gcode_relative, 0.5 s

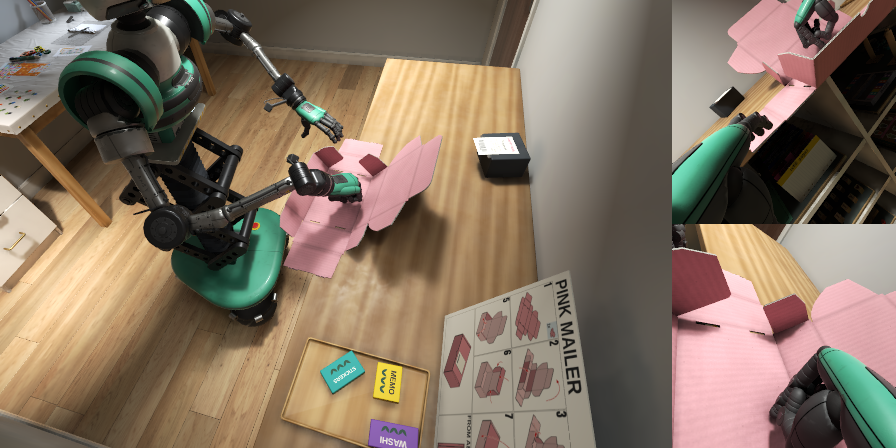R 557 -177 813, 13 9 -99, 80 58 16, 0, tips 21 44 80, 19 37 119, 6 44 74, -10 40 66, -22 39 60. L 443 119 787, 26 -18 -95, -77 55 -32, 96, tips 15 37 106, 21 -129 107, 4 -130 108, -13 -130 105, -30 -124 85. Base. Camera 616 -870 1591, -9 61 -79, 100 7 -6

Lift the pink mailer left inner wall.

T1 M100 (index) 0.3 1.9 0.8
T2 G91 G1 X29.6 Y-7.1 Z-35.1 A-2.5 B-2.8 C2.4 S96.0
T2 M100 (thumb) 0.0 -2.2 2.2
T2 M100 (index) -0.1 0.8 1.9
T2 M100 (middle) -0.3 1.7 1.7
T2 M100 (ring) 0.1 1.1 1.1
T2 M100 (little) 1.2 0.9 1.2
